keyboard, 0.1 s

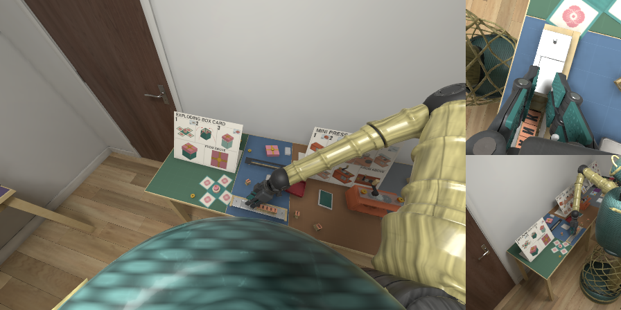R 94 754 304, -44 90 -4, 26 17 95, 21. Base. Camera 819, 0 78 62, 100 0 0

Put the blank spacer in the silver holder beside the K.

> d1 f2 x5
